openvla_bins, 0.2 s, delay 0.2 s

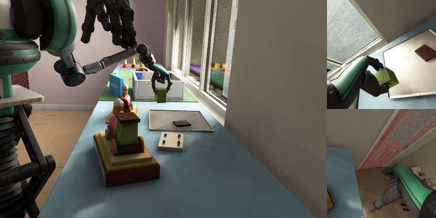R -100 -123 443, -5 96 27, 78 20 -59, 96, tips 15 -12 123, 21 106 124, 4 106 125, -13 107 122, -28 104 102. L -13 -95 1271, -4 96 27, -95 5 -32, 43, tips 15 -17 124, 24 -74 125, 6 -75 125, -10 -40 59, -21 -40 54. Base. Camera 1198, 5 -96 -27

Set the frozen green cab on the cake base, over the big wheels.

128 128 128 128 128 128 255 128 128 128 128 128 128 128 128 128 128 128 128 128 128 128 99 121 109 127 140 131 75 128 128 128 128 128 128 128 128 128 128 127 127 128 127 127 128 128 128
